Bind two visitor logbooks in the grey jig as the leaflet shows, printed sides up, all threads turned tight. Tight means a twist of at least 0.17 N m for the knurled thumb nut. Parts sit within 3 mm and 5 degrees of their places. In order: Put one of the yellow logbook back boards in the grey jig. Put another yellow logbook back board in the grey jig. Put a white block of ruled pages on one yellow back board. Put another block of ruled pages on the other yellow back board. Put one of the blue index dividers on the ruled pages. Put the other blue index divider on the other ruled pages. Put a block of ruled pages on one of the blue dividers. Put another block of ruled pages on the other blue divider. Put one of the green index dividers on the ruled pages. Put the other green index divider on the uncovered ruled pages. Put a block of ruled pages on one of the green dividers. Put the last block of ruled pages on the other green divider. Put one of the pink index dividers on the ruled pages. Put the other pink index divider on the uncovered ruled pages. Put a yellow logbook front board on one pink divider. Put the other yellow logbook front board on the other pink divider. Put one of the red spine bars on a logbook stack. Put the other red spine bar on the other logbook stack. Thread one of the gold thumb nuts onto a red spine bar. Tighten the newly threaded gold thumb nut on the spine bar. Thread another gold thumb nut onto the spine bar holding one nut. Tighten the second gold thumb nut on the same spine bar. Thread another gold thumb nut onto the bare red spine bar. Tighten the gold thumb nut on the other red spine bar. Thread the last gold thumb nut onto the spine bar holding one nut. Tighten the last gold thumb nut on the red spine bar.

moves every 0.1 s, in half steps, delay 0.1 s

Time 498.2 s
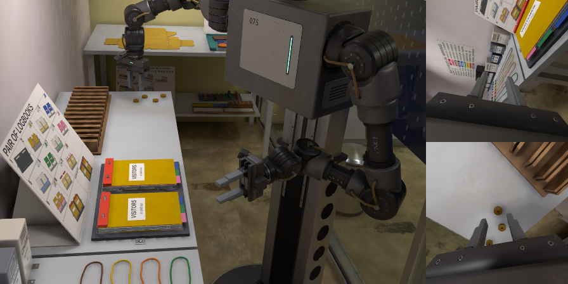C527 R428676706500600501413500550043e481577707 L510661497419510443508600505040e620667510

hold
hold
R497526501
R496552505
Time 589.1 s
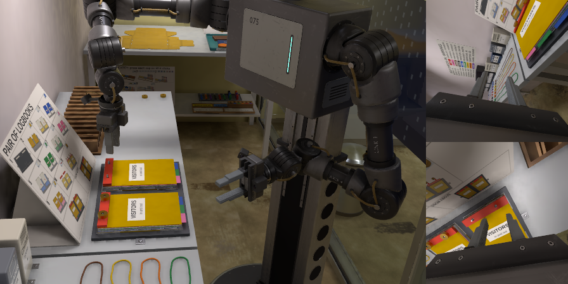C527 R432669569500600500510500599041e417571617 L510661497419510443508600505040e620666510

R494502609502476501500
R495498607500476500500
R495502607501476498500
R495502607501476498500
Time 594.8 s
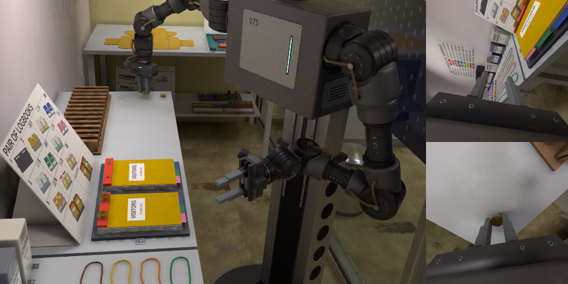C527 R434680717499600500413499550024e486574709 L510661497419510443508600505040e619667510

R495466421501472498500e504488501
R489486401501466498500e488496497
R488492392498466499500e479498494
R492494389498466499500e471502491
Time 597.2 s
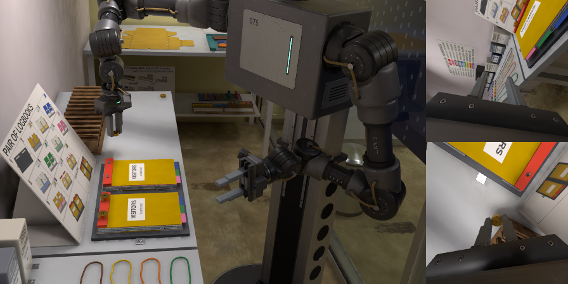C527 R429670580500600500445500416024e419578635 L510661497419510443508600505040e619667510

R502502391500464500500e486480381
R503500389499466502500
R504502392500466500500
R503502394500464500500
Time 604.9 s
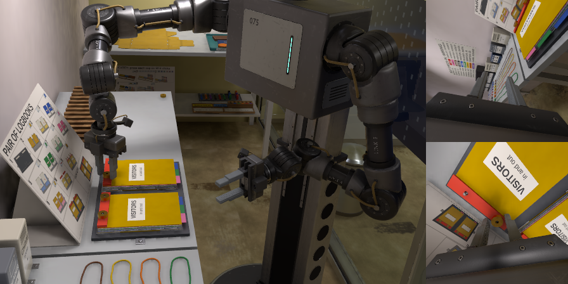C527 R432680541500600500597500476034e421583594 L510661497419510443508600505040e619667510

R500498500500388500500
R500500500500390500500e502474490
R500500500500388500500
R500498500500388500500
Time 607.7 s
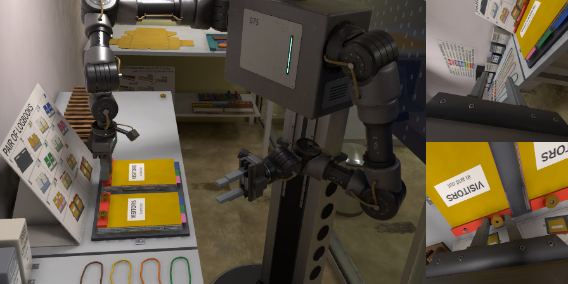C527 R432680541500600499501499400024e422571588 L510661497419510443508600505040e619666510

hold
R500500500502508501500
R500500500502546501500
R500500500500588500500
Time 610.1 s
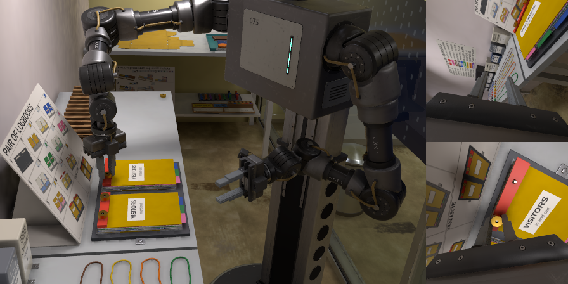C527 R432680541500600500584500554022e421586595 L510661497419510443508600505040e619666510

R502500501500614500500e500500500
R499500502500612500500e500498500
R500500500500612500500
R500500500500612500500e500512504
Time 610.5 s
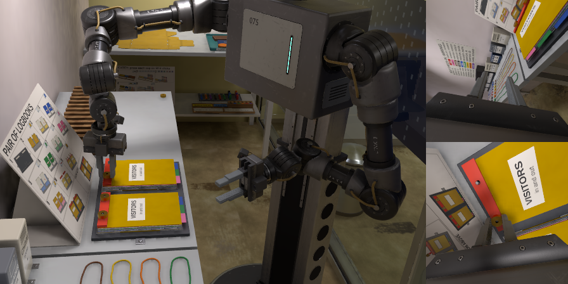C527 R432680541500600500597500474022e421587595 L510661497419510443508600505040e619666510

R500500500500612500500e500498500
R500500500500604500500
R500500500500566500500e500502500
hold
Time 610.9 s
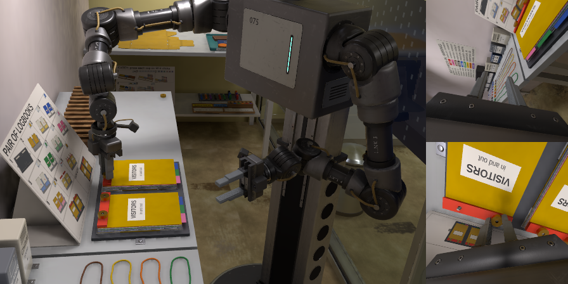C527 R432680541500600500551500414022e421588595 L510661497419510443508600505040e619666510

R502500501500504500500
hold
hold
R502500501500500500511
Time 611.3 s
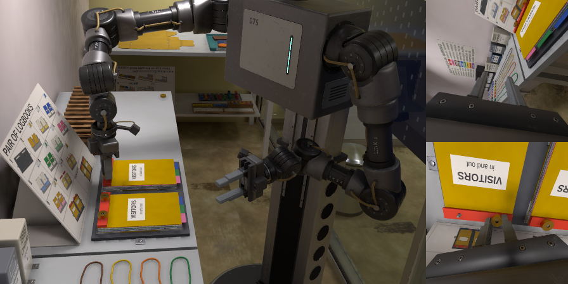C527 R432680541500600500547500412022e421588595 L510661497419510443508600505040e619667510

hold
hold
hold
R498500499500492500500
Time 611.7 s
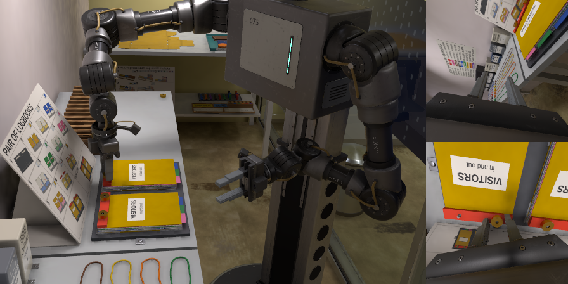C527 R432680541500600500547500412033e421588595 L510661497419510443508600505040e619667510

R498500499500454500500
R500500500500412500500
R500500500500392500500e499476491
R500498500500388500500
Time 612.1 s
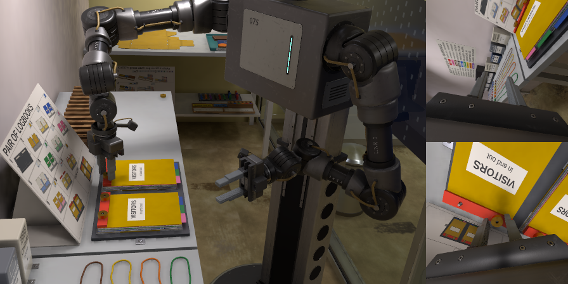C527 R432680541500600500586500448033e421585594 L510661497419510443508600505040e619667510

R500498500500390500500
R500500500500388500500
R500500500500386500500e502478490
R501498498500386500500
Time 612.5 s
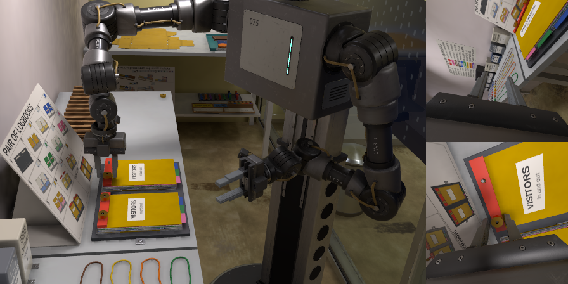C527 R432680541500600500593500538033e421581593 L510661497419510443508600505040e619667510

R500500500500388500500
R500500500500388500500
R500500500500390500500e501476486
R500500500500388500500
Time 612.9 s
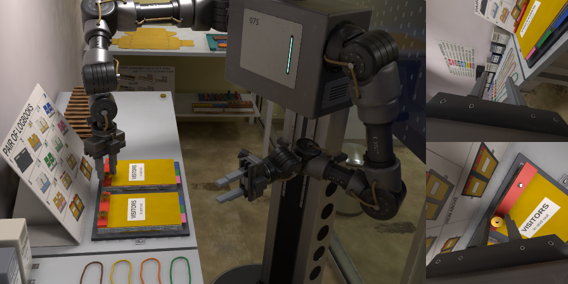C527 R432680541500600500535500594033e421577591 L510661497419510443508600505040e619666510

R500498500500388500500
R500498500500388500500e501494496
R500500500500388500500
R501502503500388500500e499504502
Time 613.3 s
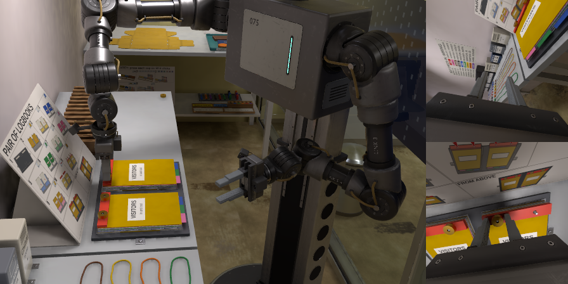C527 R432680541500600500464500593033e422574589 L510661497419510443508600505040e619667510

R500500500500388500500
R500500500500388500500e500502500
R500498500500388500500e499502502
R502500501500388500500
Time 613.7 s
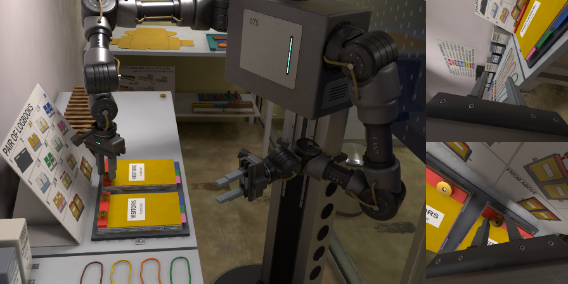C527 R432680541500600500407500537033e422574589 L510661497419510443508600505040e619667510

R500500500500388500500e500502500
R500500500500388500500
R500500500500388500500e499506504
R500498500500388500500
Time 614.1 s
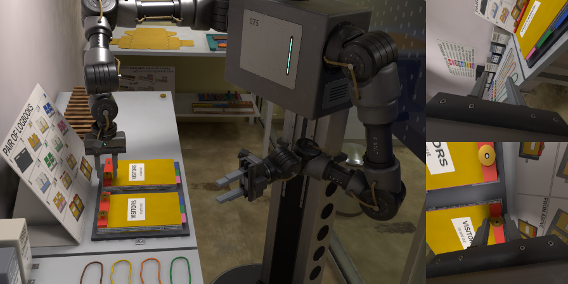C527 R432680541500600500410500456033e422574589 L510661497419510443508600505040e619667510

R499500502500388500500e499504504
R500500500500388500500
R500500500500390500500
R500500500500396500500
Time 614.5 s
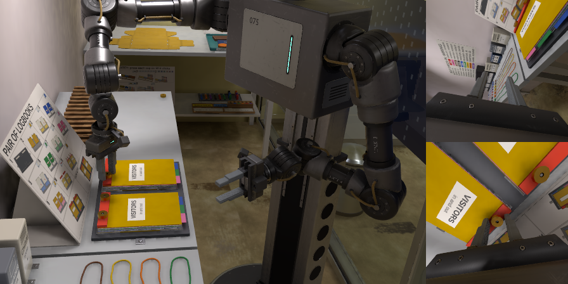C527 R432680541500600500481500402033e422573589 L510661497419510443508600505040e619666510

R501498498500434500500
R500498500500476500500
hold
R499500502501500498479
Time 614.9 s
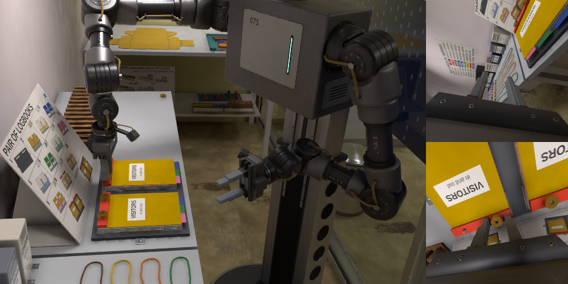C527 R432680541500600500501500400033e422571588 L510661497419510443508600505040e619666510

R500500500
hold
hold
hold
hold
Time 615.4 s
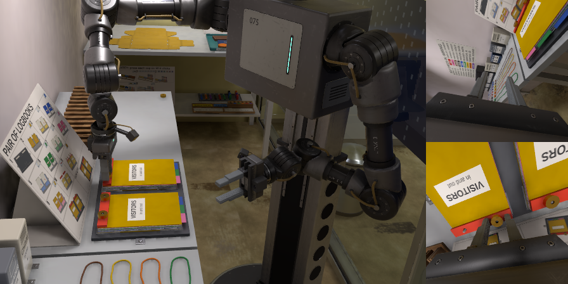C527 R432680541500600500501500400033e422571588 L510661497419510443508600505040e619666510

hold
hold
R500500500500508500500
R500500500500546500500
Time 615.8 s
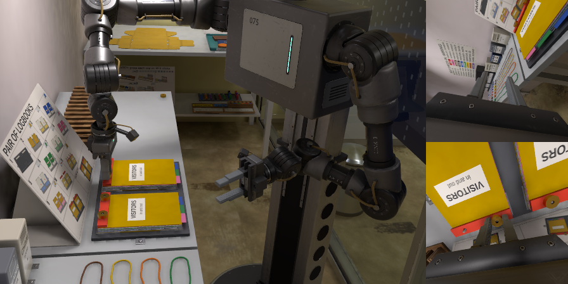C527 R432680541500600500500500400024e422572588 L510661497419510443508600505040e619666510

R500500500500588500500
R500500500500608500500
R500500500500612500500
R500500500500612500500
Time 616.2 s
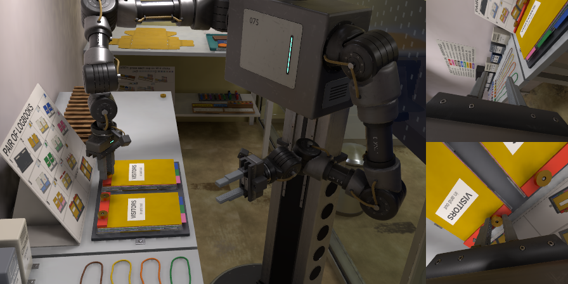C527 R432680541500600500441500419024e421576591 L510661497419510443508600505040e619666510

R500500500500612500500
R500500500500612500500
R500500500500612500500
R500500500500612500500e499516502
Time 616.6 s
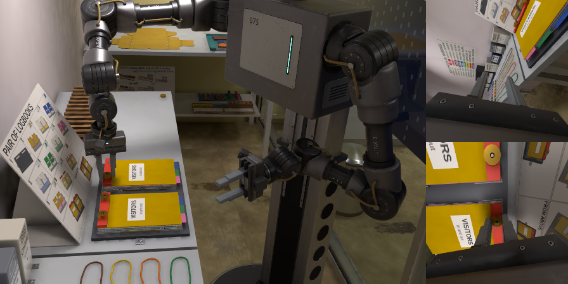C527 R432680541500600500401500489024e421581593 L510661497419510443508600505040e619666510

R500500500500614500500
R500500500500612500500
R500500500500612500500
R502500501500610500500
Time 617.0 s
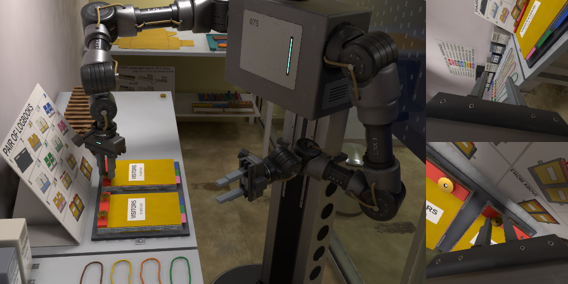C527 R432680541500600500425500566024e421585595 L510661497419510443508600506040e619667510

R502500501500612500500
R502500501500612500500e501498498
R502500501500612500500
R502500501500612500500e500498500
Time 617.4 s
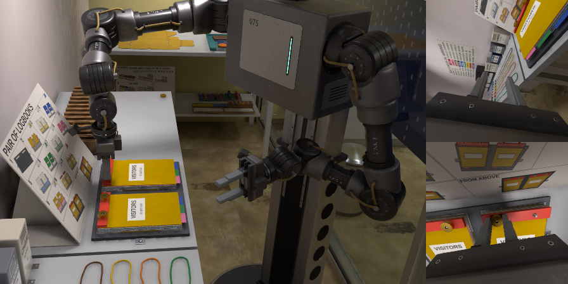C527 R432680541500600500497500600024e421587595 L510661497419510443508600505040e619666510

R500500500500614500500e500494494
R500500500500612500500
R500500500500614500500e500500500
R500500500500614500500e500498500
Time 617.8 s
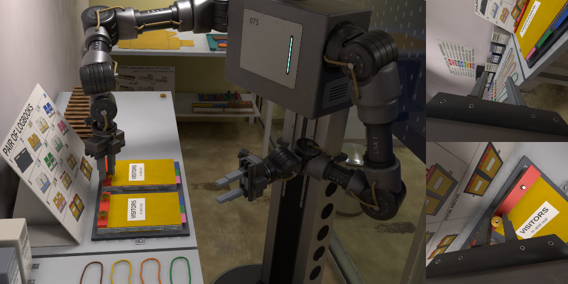C527 R432680541500600500571500570024e421587595 L510661497419510443508600505040e619667510

R500500500500612500500
R500500500500612500500e500502500
R500500500500614500500e499496502
R500500500500614500500
